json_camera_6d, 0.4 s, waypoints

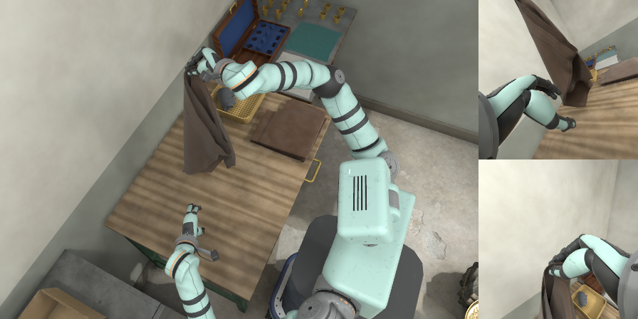R -131 -241 907, -76 19 62, -4 -97 26, 0, tips 10 30 105, 18 39 105, 3 42 107. L -122 187 1075, 21 4 98, 23 97 -8, 53, tips 13 -7 105, 18 -72 106, 4 -72 105. Base. Camera 2148, -5 -50 -86
{"right": {"position": [-0.131, -0.241, 0.907], "rotation": [-0.651, -0.174, -0.739, -0.035, -0.965, 0.258], "gripper": 0.000, "thumb": [0.010, 0.030, 0.105], "index": [0.018, 0.039, 0.105], "middle": [0.003, 0.042, 0.107]}, "left": {"position": [-0.122, 0.187, 1.075], "rotation": [0.951, -0.243, -0.193, 0.230, 0.969, -0.084], "gripper": 0.053, "thumb": [0.013, -0.007, 0.105], "index": [0.018, -0.072, 0.106], "middle": [0.004, -0.072, 0.105]}, "base": [0.000, 0.000, 0.000]}

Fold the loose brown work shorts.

{"right": {"position": [-0.130, -0.240, 0.905], "rotation": [-0.647, -0.171, -0.743, -0.042, -0.965, 0.259], "gripper": 0.000, "thumb": [0.018, 0.065, 0.086], "index": [0.015, 0.018, 0.092], "middle": [0.005, 0.027, 0.098]}, "left": {"position": [-0.122, 0.188, 1.074], "rotation": [0.951, -0.243, -0.192, 0.231, 0.969, -0.084], "gripper": 0.053, "thumb": [0.013, -0.007, 0.105], "index": [0.018, -0.072, 0.106], "middle": [0.004, -0.073, 0.105]}, "base": [0.001, 0.001, 0.000]}
